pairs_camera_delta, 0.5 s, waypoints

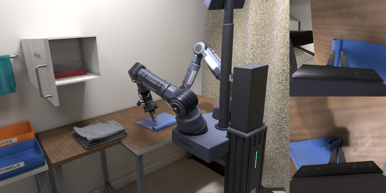R 272 168 1662, -3 92 39, 62 33 -72, 5. L 72 166 1561, 33 94 -11, -51 27 82, 16. Base. Camera 665, -6 -96 -28

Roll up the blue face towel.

R: position x=+0 y=+2 z=+1 rotation rx=-0.1 ry=+0.1 rz=-0.1 grip=+1 | L: position x=+10 y=+2 z=-17 rotation rx=+15.7 ry=-4.2 rz=+11.0 grip=+11 | base forward=+0 left=+0 turn_left=+0.0
